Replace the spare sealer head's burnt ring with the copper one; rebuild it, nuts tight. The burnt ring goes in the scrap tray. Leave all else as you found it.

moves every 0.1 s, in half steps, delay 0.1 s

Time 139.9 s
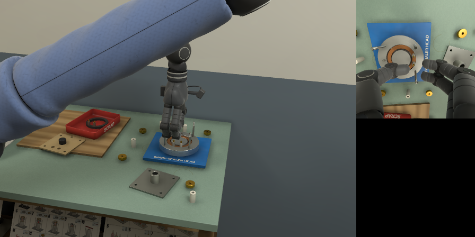C525 R503630502501600495471495404025t500475659i515523660m485523660e526507406

R416500509500544502500e485480538
R396500510500552502500e498502541
R389502514500558502500e509524547
R387502514500560502500
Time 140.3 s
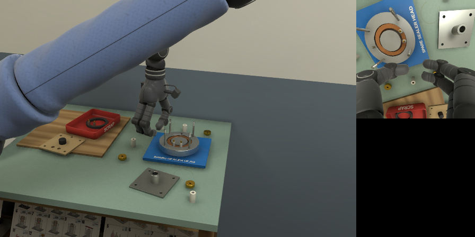C525 R484630504499600495441496419027t500475659i515524660m485524660e524505413

R384500513501560504500
R384500513501560504500
R386500512501560504500
R389500514501558504500
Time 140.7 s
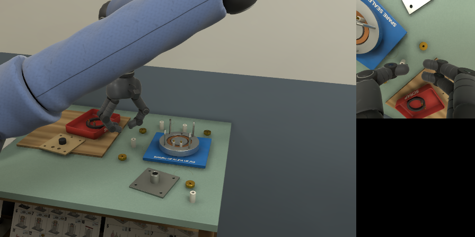C525 R459630508497600497412496454027t500475659i515524660m485524660e525510426

R389500514501556504500e469478569
R390500512501556504500
R390502512503558504500
R390508512503558504500
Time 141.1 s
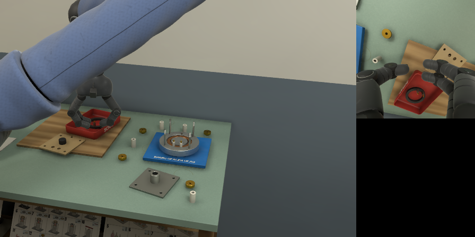C525 R436630511496600499400496495027t500475659i515524660m485524660e516503443

R396520512501554504500
R413536511501544504500
R434542507501534504500e467510568
R456532503503522504500e491526547
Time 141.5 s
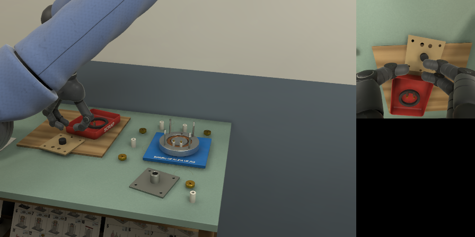C525 R415636514497600501405496531027t500475659i515524660m485524660e501496462

R476520501503512504500
hold
R496502499
hold
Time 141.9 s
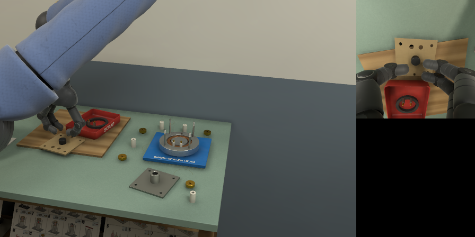C525 R411640514495600502408495539027t500475659i515524660m485524660e499498470

hold
R498510492
R498520488
R498530488
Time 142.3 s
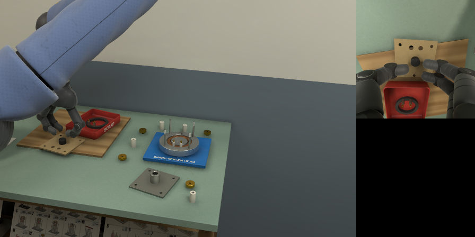C525 R411641513495600502408495538027t500475659i515524660m485524660e499499470

R496532493t500507500i500496500m500496500
R497526495i500489500m500489500
R499516496t500506500m500495500
R499508496t500498500i500495500m500495500
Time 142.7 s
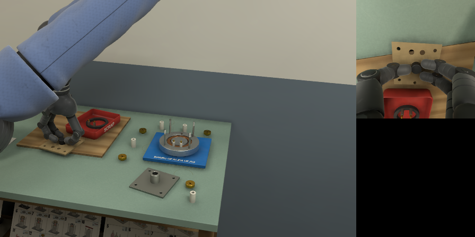C525 R410647512495600502408495538015t500480659i515518660m485518660e498501474

Rt500499499i500500499m500499499
Rt500502498i500498498m500497499
Rt500506496i500496497m500495497
Rt500504498i500497498m500497498
Rt500504499i500496499m500495499
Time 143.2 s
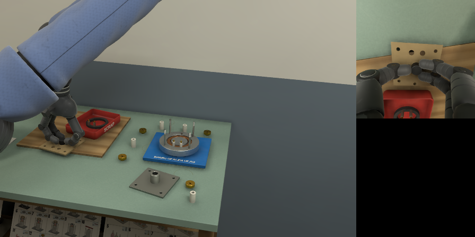C525 R411648512495600502408494538013t500480658i515516659m485516660e498502474

hold
R498498498
R500486498t500504498m500496498
R500468498
R498442498
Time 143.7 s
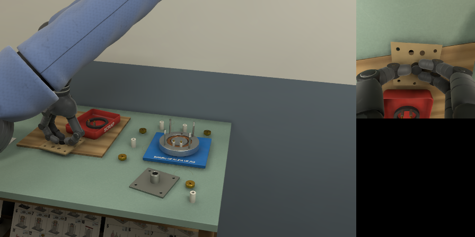C525 R411646512495600502408494538013t500480658i515515660m485516660e499501473

R500420498
R504412499t500505498i500496498m500495497
R514418499i500495497
R538436498500498498500t500506497m500494497
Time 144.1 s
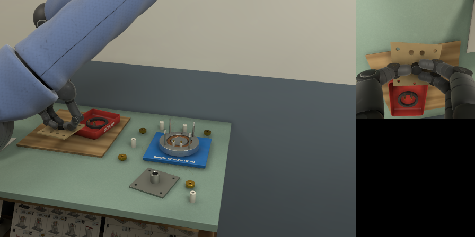C525 R411631512495600503408494538013t500481658i515515660m485516660e501495462

R563454498500496498500e552522435
R587476499500494500500e570548431
R608492499500492498500e573560428
R612500498500494498500e568564430
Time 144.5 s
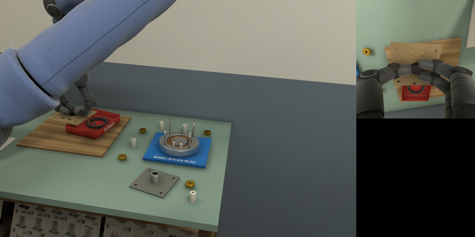C525 R424620512494600503407493536012t500481658i515515660m485516660e512499447

R607500497500494498500e558562431
R603500496499494496500e547556440
R599500497499494494500e538546446
R597502497499494496500e510496439
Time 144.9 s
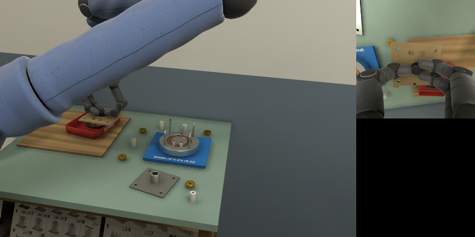C525 R447620512493600502405493531012t500481658i515515660m485516660e526515431

R600502499499494496500e480436429
R607498497501494496500e478438431
R613498496501494496500e494474438
R618500497502494498500e502494447
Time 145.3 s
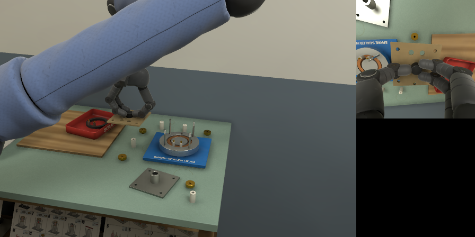C525 R469620511494600501404494526012t500481658i515515660m485516660e526509417

R618500497502494498500e499494455
R612500498501494496500
R595504497499494496500
R575508497499494496500
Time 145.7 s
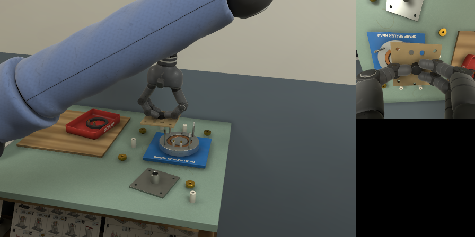C525 R495621511493600501403493521012t500481658i515515660m485516660e526508407

R551514498
R531518500
R512512500
R502504500
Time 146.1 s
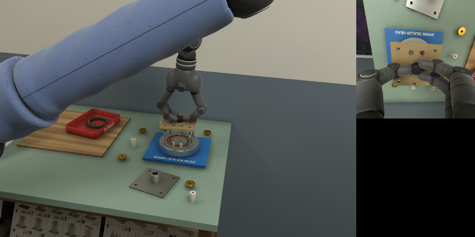C525 R507623511494600501402494519012t500481658i515515660m485516660e526508405

hold
Rm500493496
hold
hold
R498500498503500504500
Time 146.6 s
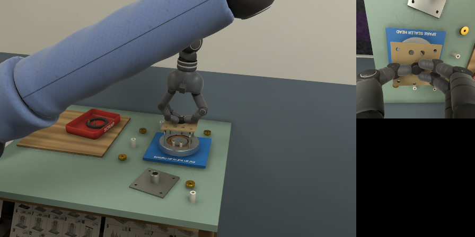C525 R508624511495600501402495519012t500481658i515515660m485516660e527508405

R496504499504498507500
R495508497502498508500
R496510499
R498510498
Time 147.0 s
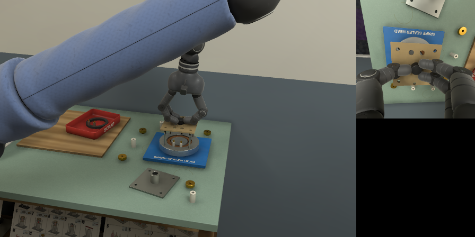C525 R507625511491600502402490518012t500481658i515515660m485516660e528510404

R500510498
R500510498
R498510498
R498510498
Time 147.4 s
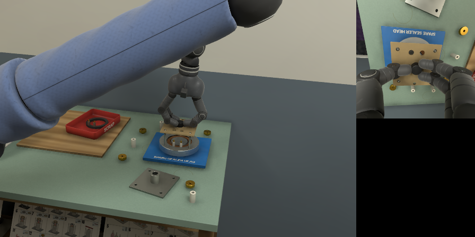C525 R507628511490600502402490518012t500481658i515515660m485516660e528511404

R498510498
R498510498
R498510498
R500510498
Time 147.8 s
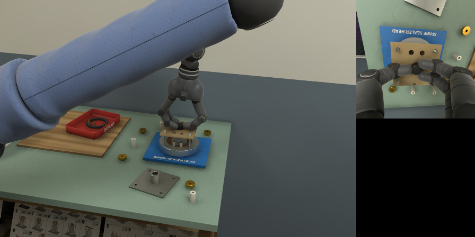C525 R507630511490600502402490518012t500481658i515515660m485516660e529513405

R500512498
R498512498
R498510498
R498510498
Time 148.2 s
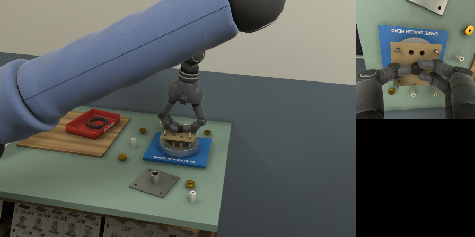C525 R507633511490600502402490518012t500481658i515515660m485516660e530514405

R500510498
R500510498
R498510498
R498510498
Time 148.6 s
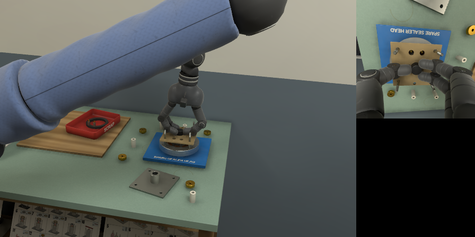C525 R507635511490600502402490518012t500481658i515515660m485516660e530515406

R498510498
R498510498t500505498m500493495
R498510498
R500512498
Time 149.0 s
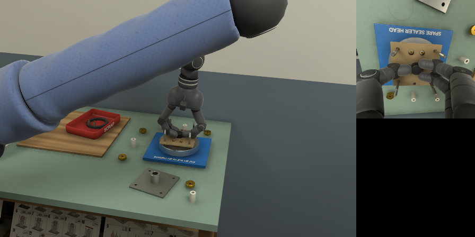C525 R507637511490600502402490518012t500481658i515515660m485516660e531516406

R500512498
R498510498
hold
hold
